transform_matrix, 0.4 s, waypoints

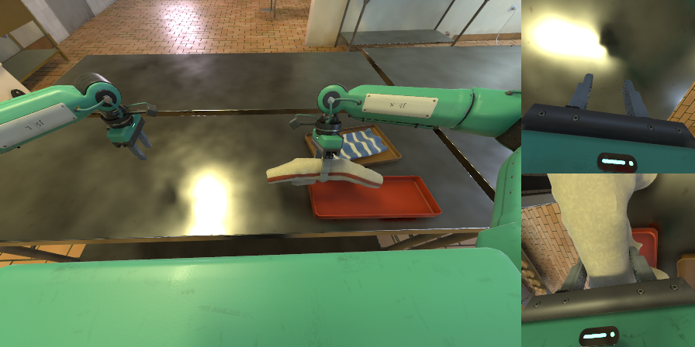R 442 -195 136, -47 3 -88, 88 -2 -47, 60. L 547 373 136, 0 0 -100, -100 -1 0, 45. Base. Camera 128 -2 590, 57 -2 -82, -3 -100 0
right matrix: 0.027 0.881 -0.473 0.442 1.000 -0.018 0.025 -0.195 0.014 -0.473 -0.881 0.136; gripper: 0.060
left matrix: 0.014 -1.000 -0.001 0.547 -1.000 -0.014 -0.001 0.373 0.001 0.001 -1.000 0.136; gripper: 0.045
base: 0.000 0.000 0.000

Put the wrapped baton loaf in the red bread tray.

right matrix: 0.028 0.789 -0.614 0.398 1.000 -0.016 0.025 -0.291 0.010 -0.615 -0.789 0.133; gripper: 0.058
